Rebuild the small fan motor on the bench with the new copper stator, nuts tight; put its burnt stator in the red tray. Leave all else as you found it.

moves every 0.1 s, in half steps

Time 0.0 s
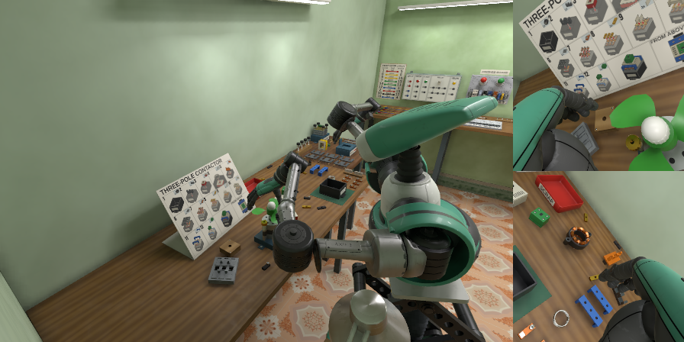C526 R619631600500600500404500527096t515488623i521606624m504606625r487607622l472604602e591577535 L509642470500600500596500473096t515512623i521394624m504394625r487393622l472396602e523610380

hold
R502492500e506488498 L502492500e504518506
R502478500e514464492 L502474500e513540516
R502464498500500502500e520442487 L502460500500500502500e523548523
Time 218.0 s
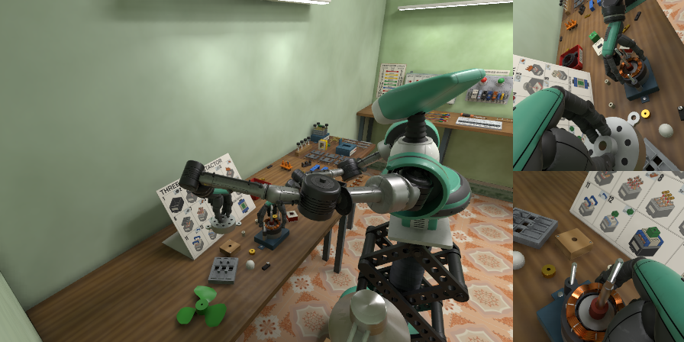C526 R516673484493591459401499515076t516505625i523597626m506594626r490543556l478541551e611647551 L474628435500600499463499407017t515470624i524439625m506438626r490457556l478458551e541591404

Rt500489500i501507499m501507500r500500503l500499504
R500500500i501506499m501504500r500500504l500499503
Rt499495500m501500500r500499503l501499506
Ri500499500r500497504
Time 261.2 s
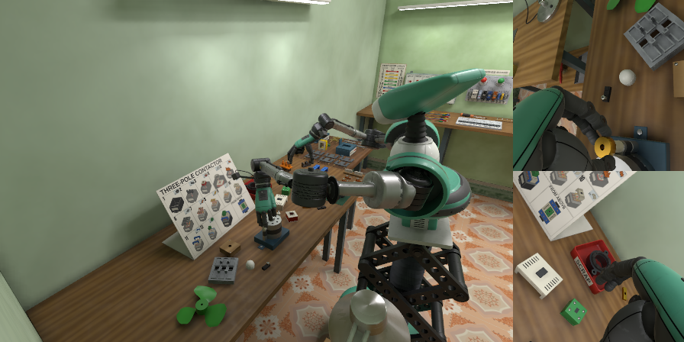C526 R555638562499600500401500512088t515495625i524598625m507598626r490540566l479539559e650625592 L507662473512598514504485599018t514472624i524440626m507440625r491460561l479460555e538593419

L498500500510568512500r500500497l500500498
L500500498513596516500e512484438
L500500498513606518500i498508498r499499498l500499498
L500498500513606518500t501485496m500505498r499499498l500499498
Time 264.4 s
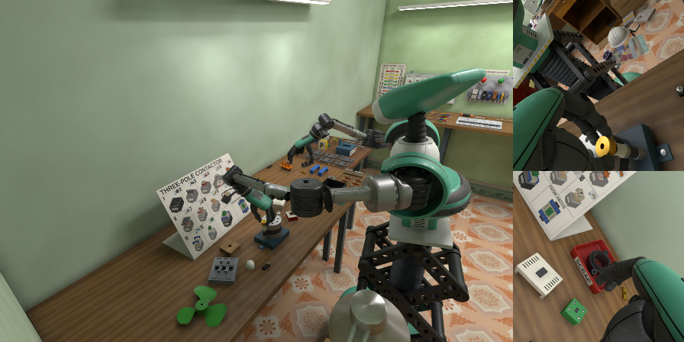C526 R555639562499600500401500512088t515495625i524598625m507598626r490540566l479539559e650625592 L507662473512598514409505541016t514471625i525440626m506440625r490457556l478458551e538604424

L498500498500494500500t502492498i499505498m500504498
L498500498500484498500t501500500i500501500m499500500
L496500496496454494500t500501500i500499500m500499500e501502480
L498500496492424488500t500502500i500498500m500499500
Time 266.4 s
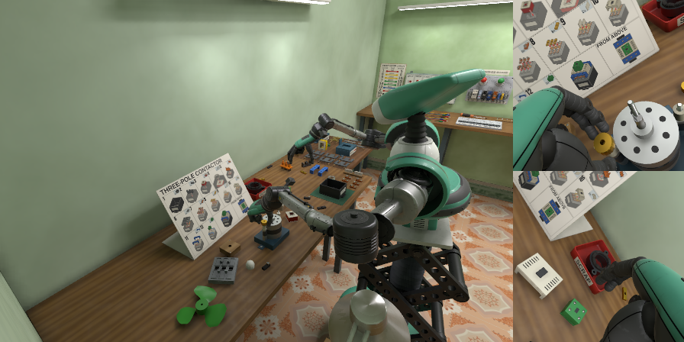C526 R555638562499600500401500512088t515495625i524598625m507598626r490540566l479539559e650625592 L507662473513598515582498443027t514474625i524432626m506433625r490460566l478460559e557599376

L498498500490410486500
L498500500487400484500
L498500500485394484500
L500500502485392484500
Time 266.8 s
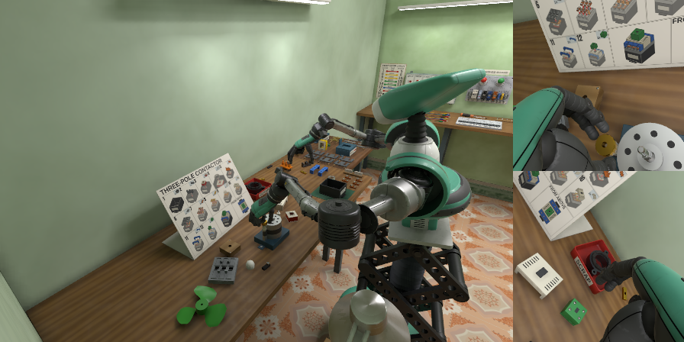C526 R555639562500600500401500512088t515495625i524598625m507598626r490540566l479539559e650625592 L506662473512598516598486510027t514474625i524432626m506433625r490460566l478460559e550598385

L500500502485390482500
L502500502485392482500e457492594
L502500500485392482500e465492593
L500500500485392482500t501499499
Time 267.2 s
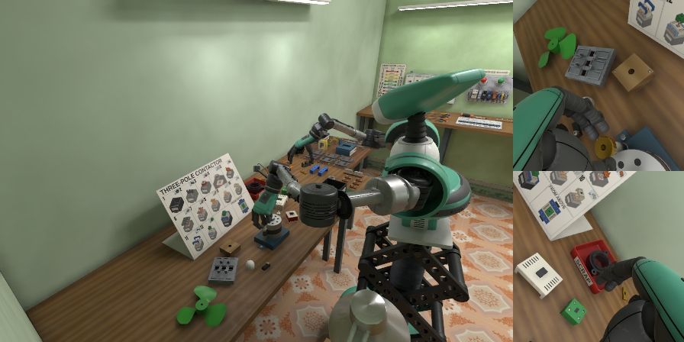C526 R555638562500600500401500512088t515495625i524598625m507598626r490540566l479539559e650625592 L506662473511598516561481577028t514475625i524432626m506433625r490460566l478460559e541596403

L502500500485392480500e479506585
L502502500487396480500e487488577
L502498502492426486500t501498500
hold
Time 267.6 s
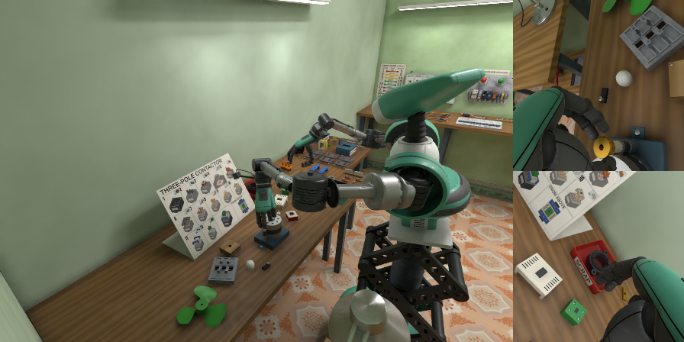C526 R555639562500600500401500512088t515495625i524598625m507598626r490540566l479539559e650625592 L506662473511598515503485599027t515474624i524432626m506433625r490460566l478460559e538595417

hold
L500500498500500498500
L500500500
L500500500500500500500
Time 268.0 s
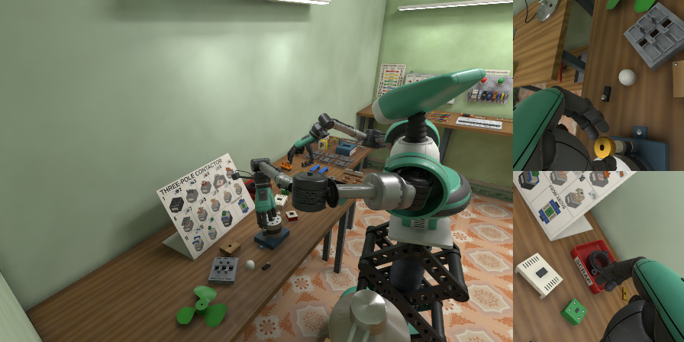C526 R555639562500600500401500512088t515495625i524598625m507598626r490540566l479539559e650625592 L507662473512598515503485599027t515474624i524432626m506433625r490460566l478460559e538595418

hold
Lt500498500i500504499m500502500
Lt500495500i500507499m500505500e500488504
Lt499500500i500506500
Li500504500m500505500
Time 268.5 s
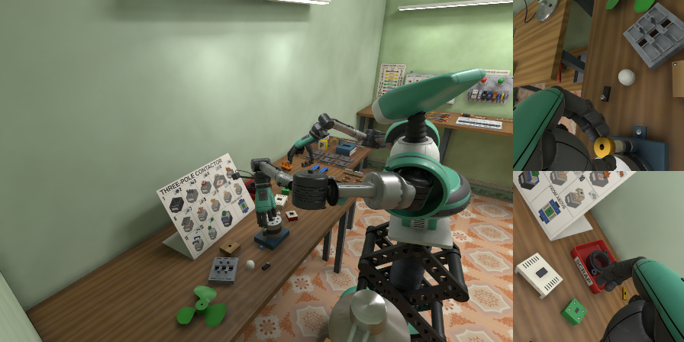C526 R555639562500600500401500512088t515495625i524598625m507598626r490540566l479539559e650625592 L507662473512598515503485599021t515473625i524438625m506437625r490460566l478460559e538594418

Lt500501500i500505500m500505500
Lt500497500i500501500m500501500
Lt501490498i499502499m500502499r500500499
Lt501485496i499504498m500504497r500500497l501500497
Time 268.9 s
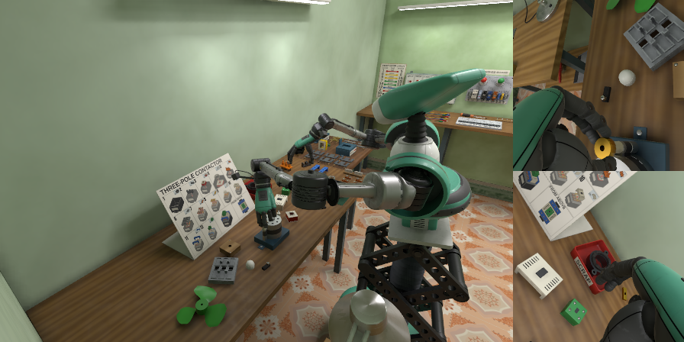C526 R555638562500600500401500512088t515495625i524598625m507598626r490540566l479539559e650625592 L506662473512598515503485599020t515474625i524440626m506438626r490460566l478460559e538594418

Lt501483495i499506498m500506497
Lt501485496r500500497e500490504
L500498498500502500500t501485496i499507498m499507497r500500497l500500498
L500500498504534506500l500500498
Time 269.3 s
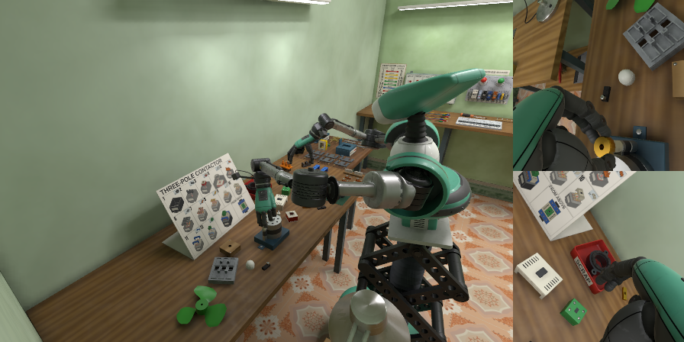C526 R555639562500600500401500512088t515495625i524598625m507598626r490540566l479539559e650625592 L507662473512598515503485599017t515471624i524440625m507438625r490460562l479460556e538593418

L500500498510574512500t501487497m499506498r500500497l500499498e508482454
L500498498513600516500t500489498i499505499m500505499r500499497l501499498
L502500498513606518500t500488497l500499498
L502500498513608518500t499485496i499505498m500505498r500499498l500499498
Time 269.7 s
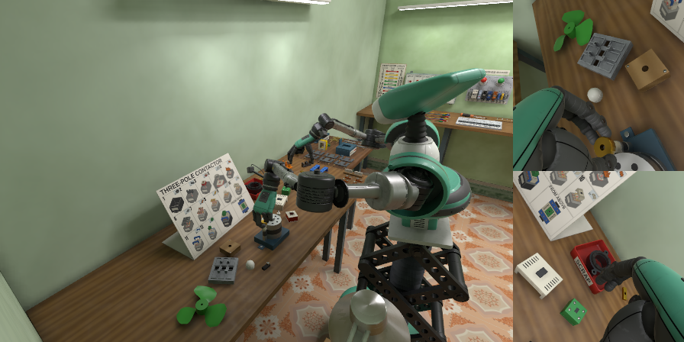C526 R555639562499600500401500512088t515495625i524598625m507598626r490540566l479539559e650625592 L506662473512598515562481576017t517472625i524440625m506439625r490460559l479459553e541590407

L500500498513608518500t499484495i499506498m500505498r500499498
L500500498513608516500t498484495l500499498
L502500498513606516500r499499499
L502500496515606518500i498507498r499499499e549520416
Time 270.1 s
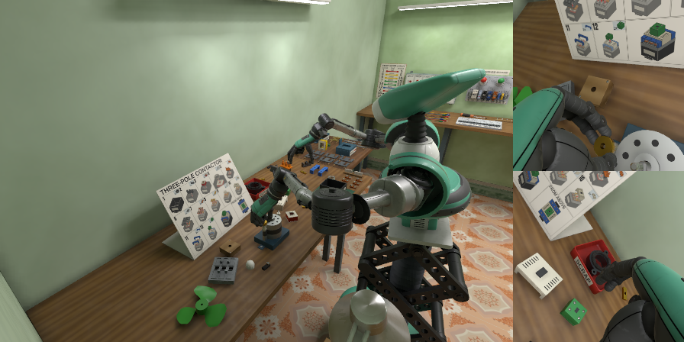C526 R555639562499600500401500512088t515495625i524598625m507598626r490540566l479539559e650625592 L507662474512598514599486510017t517471624i524440626m506439625r490459557l478458551e548593388

L500500496515606518500
L500500496513598516500t497487496i498508497m500507497r500498499
L500500496512588512500
L498500496512580512500
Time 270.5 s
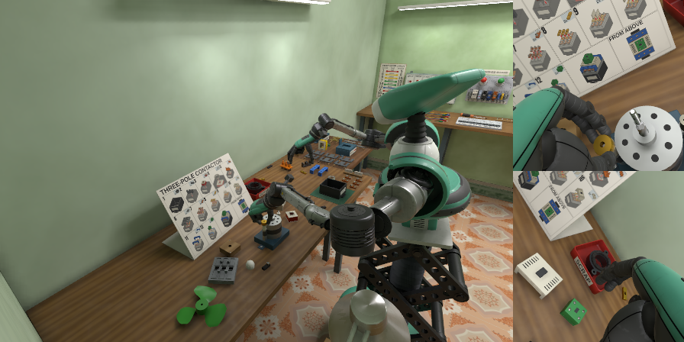C526 R555639562499600500401500512088t515495625i524598625m507598626r490540566l479539559e650625592 L507662474512598514586497449016t517469624i524438626m506438625r490457556l478458551e556597377

L498500496512576512500
L498498496510572512500
L498498496510572510500t496489497i498510497m500509497
L498498498510578512500
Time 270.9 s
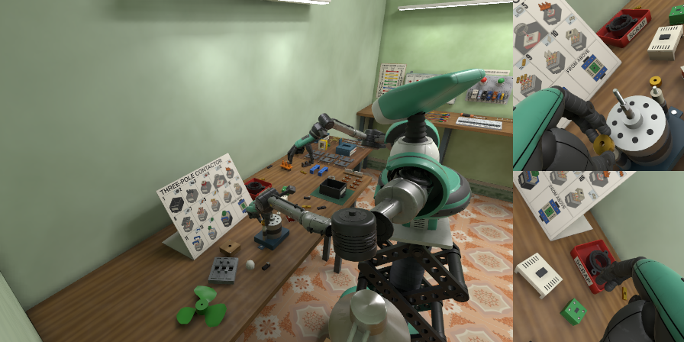C526 R555639562499600500401500512088t515495625i524598625m507598626r490540566l479539559e650625592 L507662473512598514541508409016t516468624i524438626m506437626r490457556l478458551e556599377

L498498498512586514500e475532531
L496498498514594514500
L496498498514602514500
L498498500515606516500
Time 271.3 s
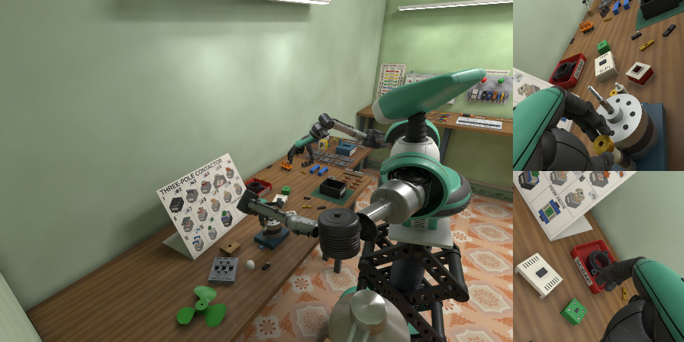C526 R555638562499600500401499512088t515495625i524598625m507598626r490540566l479539559e650625592 L507662473511598514476516404016t515468624i524438626m506436627r490457556l478458551e549605386

L498498500515608516500t499491497m500511494
L498498500514608514500e458508604
L498498500512608514500
L498498500513608516500e472490605
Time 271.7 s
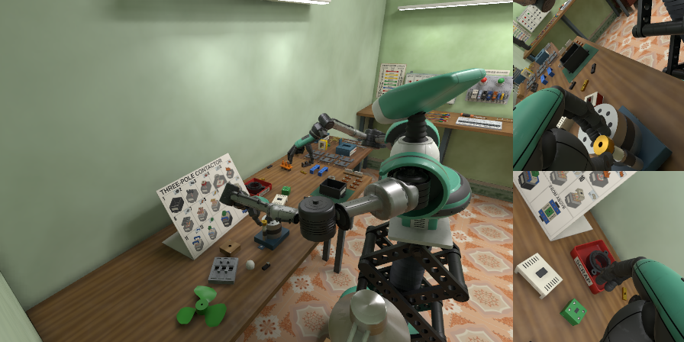C526 R555638562499600500401499512088t515495625i524598625m507598626r490540566l479539559e650625592 L507662473511598515420518442016t514469623i524439626m507436626r490457556l478458551e540607405

L500498500513608516500
L500498500513608516500e489484582
L500498500511606516500
L500498502506576512500t501488497i499507497m499510496
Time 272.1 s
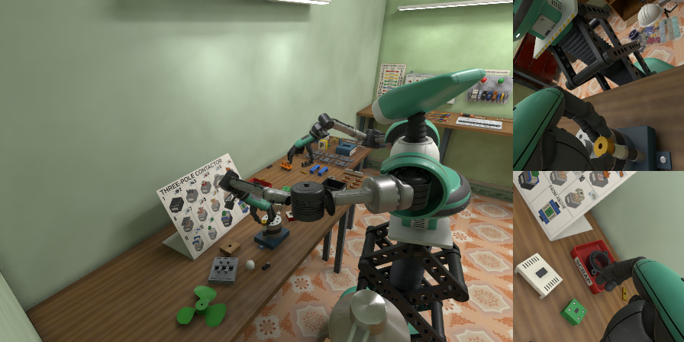C526 R555638562499600500401499512088t515495625i524598625m507598626r490540566l479539559e650625592 L507662473511598515403507525016t514470624i523440625m507437625r490457556l478458551e538604421

L500498502502536504500
hold
hold
L500498500500496500500t500489497i499506498m499508497
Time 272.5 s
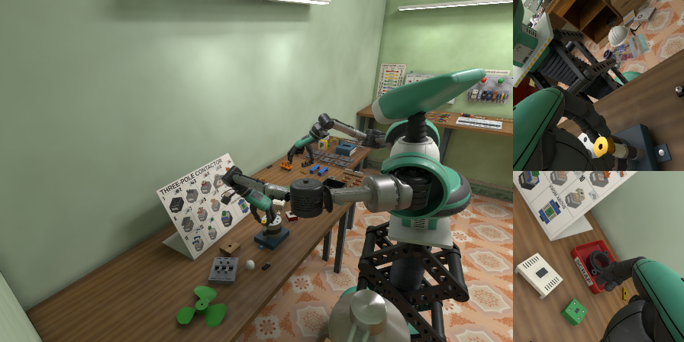C526 R555639562500600500401500512088t515495625i524598625m507598626r490540566l479539559e650625592 L507662473512598515408505540016t514470624i523441625m507438625r490457556l478458551e538604424

L500500500500486498500t500495499i500503499m500504499
L500500500496456492500t500501500i500499500m501500500
L500500500492424488500t500501500m500499500e501508464
L498500500487404484500t500502500i499498500m500499499
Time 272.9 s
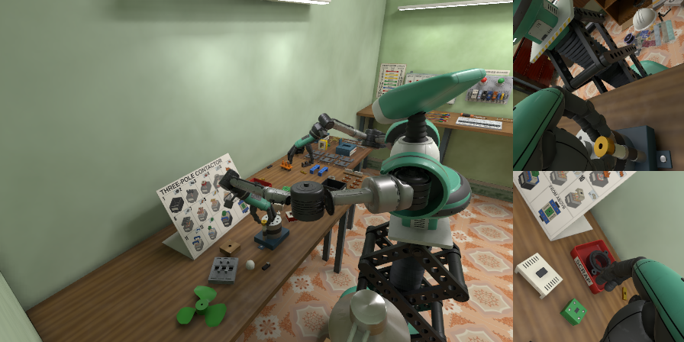C526 R555639562499600500401500512088t515495625i524598625m507598626r490540566l479539559e650625592 L507662473512598515401510511020t514472624i524439625m508436626r490457556l478458551e538605420

L498500500487396482500t500502500i500498500m499499499
L500498500489392482500i500498500m500499499e519504405
L500498500489392484500
L500498500489392484500
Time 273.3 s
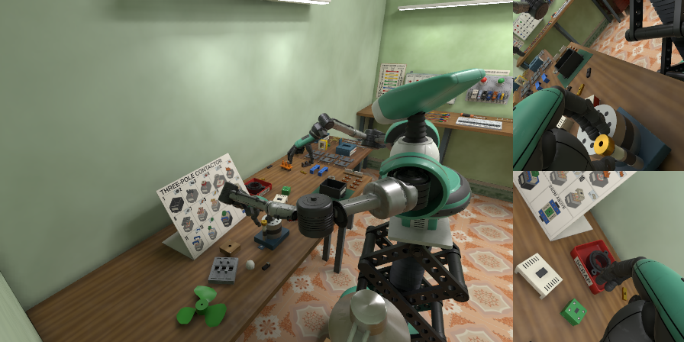C526 R555638562499600500401500512088t515495625i524598625m507598626r490540566l479539559e650625592 L506662473512598514417518448024t514473624i524436625m507434625r490457556l478458551e541606403

L502500500489392482500i499501499e543488398
L500498498489392482500
L500498498487394484500
L500500498490402486500
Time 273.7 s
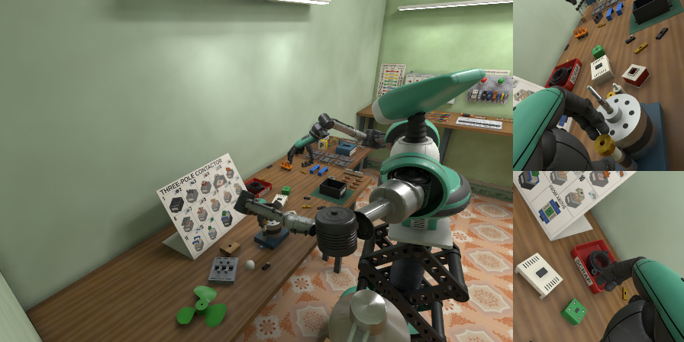C526 R555639562500600500401500512088t515495625i524598625m507598626r490540566l479539559e650625592 L506662473512598514488515402025t514474624i523435625m507434625r490457556l478458551e550604384

L502500500492412486500i500502500
L500500498492418488500i500503500
L500500498490422488500
L500500500492424488500
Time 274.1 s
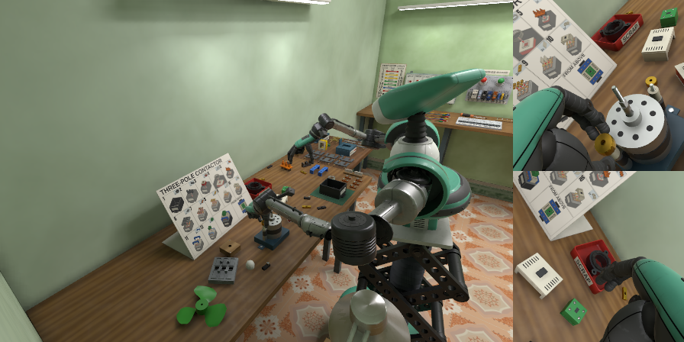C526 R555639562500600500401500512088t515495625i524598625m507598626r490540566l479539559e650625592 L507663473512598514547507412024t514474624i524435625m507434625r490457556l478458551e556601376

L500500500492424488500i499503499e502484498
L500500498492422488500i499503499
L500498500490420488500
L498500498490410486500e475502529
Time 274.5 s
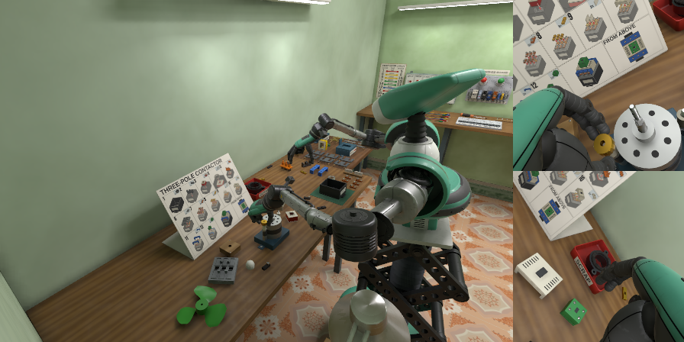C526 R555639562499600500401500512088t515495625i524598625m507598626r490540566l479539559e650625592 L507662473512598515586497449024t514474624i523436625m507434625r490457556l478458551e556599377

L498500498487400484500
L498502498487394484500
L500500500487392484500
L502498502487392482500e451488594
